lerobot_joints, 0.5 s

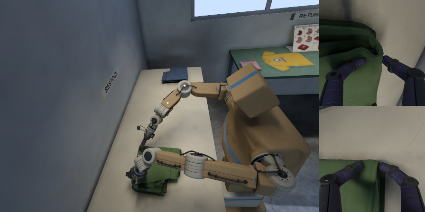R joints 102 12 -122 65 -34 0 -110, 640 -117 856, 55 27 -79, -4 -94 -34, 29, tips 0 -25 146, 0 20 146. L joints 97 -11 -135 22 -45 35 -36, 644 106 858, 36 -19 -91, 93 0 37, 27, tips 0 26 145, 0 -18 144. Torso joints 421. Base. Camera 382 604 1790, 10 -77 -63, -99 -3 -11
{"right_j1.pos": 102.2, "right_j2.pos": 11.5, "right_j3.pos": -122.1, "right_j4.pos": 65.0, "right_j5.pos": -33.8, "right_j6.pos": 0.0, "right_j7.pos": -110.1, "right_grip.pos": 23, "right_thumb_x.pos": 0.0, "right_thumb_y.pos": -25.2, "right_thumb_z.pos": 145.6, "right_index_x.pos": 0.0, "right_index_y.pos": 20.5, "right_index_z.pos": 145.8, "left_j1.pos": 97.5, "left_j2.pos": -10.7, "left_j3.pos": -134.6, "left_j4.pos": 21.8, "left_j5.pos": -45.0, "left_j6.pos": 35.4, "left_j7.pos": -36.3, "left_grip.pos": 21, "left_thumb_x.pos": 0.0, "left_thumb_y.pos": 25.5, "left_thumb_z.pos": 145.5, "left_index_x.pos": 0.0, "left_index_y.pos": -17.9, "left_index_z.pos": 144.5, "t1.pos": 420.9, "forward.pos": 0.0, "left.pos": 0.0, "turn_left.pos": 0.0}

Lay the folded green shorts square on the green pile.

{"right_j1.pos": 102.8, "right_j2.pos": 12.2, "right_j3.pos": -122.0, "right_j4.pos": 65.7, "right_j5.pos": -34.0, "right_j6.pos": 0.1, "right_j7.pos": -110.2, "right_grip.pos": 36, "right_thumb_x.pos": 0.0, "right_thumb_y.pos": -31.2, "right_thumb_z.pos": 146.7, "right_index_x.pos": 0.0, "right_index_y.pos": 30.0, "right_index_z.pos": 146.6, "left_j1.pos": 96.9, "left_j2.pos": -12.2, "left_j3.pos": -139.7, "left_j4.pos": 19.2, "left_j5.pos": -41.8, "left_j6.pos": 39.8, "left_j7.pos": -32.9, "left_grip.pos": 45, "left_thumb_x.pos": 0.0, "left_thumb_y.pos": 30.3, "left_thumb_z.pos": 146.2, "left_index_x.pos": 0.0, "left_index_y.pos": -43.0, "left_index_z.pos": 147.1, "t1.pos": 420.8, "forward.pos": 0.0, "left.pos": 0.1, "turn_left.pos": 0.0}
